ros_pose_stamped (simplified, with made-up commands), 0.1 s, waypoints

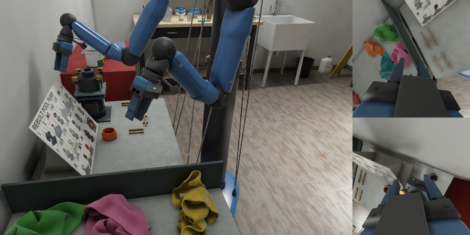R 518 -460 284, 42 18 -89, 5 -98 -18, 66. L 498 174 304, 49 -5 -87, -84 -28 -46, 38. Base. Camera 866 817 724, -56 -66 -50, -77 64 1
right_pose: {position: {x: 0.5180, y: -0.4604, z: 0.2838}, orientation: {x: -0.972, y: -0.002, z: -0.218, w: 0.094}}
right_gripper: {position: 0.0658}
left_pose: {position: {x: 0.4977, y: 0.1739, z: 0.3037}, orientation: {x: -0.769, y: 0.585, z: -0.219, w: 0.134}}
left_gripper: {position: 0.0375}
base: {forward: 0.0000, left: 0.0000, turn_left: 0.000}

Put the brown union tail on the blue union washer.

right_pose: {position: {x: 0.5015, y: -0.5200, z: 0.2636}, orientation: {x: -0.967, y: -0.115, z: -0.212, w: 0.080}}
left_pose: {position: {x: 0.4979, y: 0.1733, z: 0.3030}, orientation: {x: -0.769, y: 0.585, z: -0.219, w: 0.134}}
base: {forward: 0.0002, left: 0.0004, turn_left: 0.001}
